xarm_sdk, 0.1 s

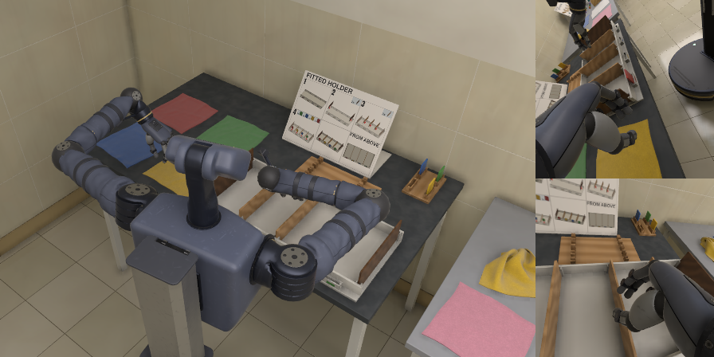R 529 -9 153, 28 27 -92, 75 -66 3, 23, tips 15 28 124, 24 66 126, 6 66 126, -10 40 66, -21 39 60. L 449 450 184, 0 0 -100, 2 100 0, 26, tips 15 -27 124, 23 -68 125, 6 -67 125, -10 -40 66, -21 -39 59. Base. Camera -655 -510 1336, 67 33 -66, 46 -89 2
right.set_servo_cartesian([529.2, -8.6, 152.8, 178.0, -22.8, 49.1])
right.set_gripper_position(206)
right.move_thumb(15.2, 27.6, 124.2)
right.move_index(23.6, 65.7, 125.7)
right.move_middle(6.2, 65.9, 125.7)
right.move_ring(-10.0, 39.6, 65.8)
right.move_little(-21.0, 38.8, 59.7)
left.set_servo_cartesian([449.0, 450.0, 183.6, -179.8, 0.2, 179.0])
left.set_gripper_position(227)
left.move_thumb(14.7, -26.6, 124.1)
left.move_index(23.3, -67.5, 125.2)
left.move_middle(6.5, -66.9, 125.1)
left.move_ring(-10.1, -39.9, 66.0)
left.move_little(-21.0, -39.0, 59.4)
base.move(0.0, 0.0, 0.0)

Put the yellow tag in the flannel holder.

right.set_servo_cartesian([547.6, -54.8, 152.6, 178.6, -22.8, 41.9])
right.set_gripper_position(207)
right.move_thumb(15.4, 27.7, 124.2)
right.move_index(23.4, 66.4, 125.0)
right.move_ring(-10.1, 39.8, 65.4)
right.move_little(-20.7, 38.6, 59.8)
left.set_servo_cartesian([449.0, 449.7, 183.6, -179.8, 0.2, 179.0])
left.move_thumb(14.6, -26.7, 124.1)
left.move_index(23.2, -67.9, 125.1)
left.move_middle(6.4, -66.9, 125.1)
left.move_ring(-10.2, -40.1, 65.8)
left.move_little(-20.7, -39.1, 59.4)
base.move(-0.1, 0.0, 0.0)
